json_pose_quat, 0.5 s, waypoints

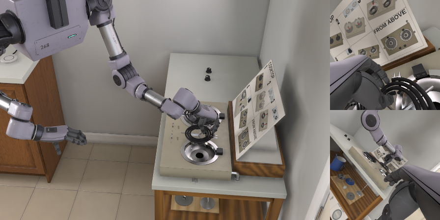R 249 -121 162, 27 34 -90, 42 81 42, 96, tips 15 -12 123, 26 105 124, 5 106 125, -16 106 122, -40 102 103. L 552 389 118, 3 5 -100, -51 -86 -6, 24, tips 15 -29 124, 22 -68 125, 5 -67 125, -12 -43 55, -28 -40 51. Base. Camera 1309 -663 1219, -55 57 -61, 71 70 1
{"right": {"position": [0.249, -0.121, 0.162], "rotation": [0.090, 0.239, 0.946, 0.200], "gripper": 0.096, "thumb": [0.015, -0.012, 0.123], "index": [0.026, 0.105, 0.124], "middle": [0.005, 0.106, 0.125], "ring": [-0.016, 0.106, 0.122], "little": [-0.040, 0.102, 0.103]}, "left": {"position": [0.552, 0.389, 0.118], "rotation": [0.028, -0.964, 0.266, -0.007], "gripper": 0.024, "thumb": [0.015, -0.029, 0.124], "index": [0.022, -0.068, 0.125], "middle": [0.005, -0.067, 0.125], "ring": [-0.012, -0.043, 0.055], "little": [-0.028, -0.040, 0.051]}, "base": [0.000, 0.000, 0.000]}

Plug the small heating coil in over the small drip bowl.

{"left": {"position": [0.571, 0.354, 0.107], "rotation": [0.019, -0.973, 0.228, 0.003], "gripper": 0.009, "thumb": [0.019, -0.061, 0.110], "index": [0.021, -0.050, 0.119], "middle": [0.005, -0.052, 0.120]}}
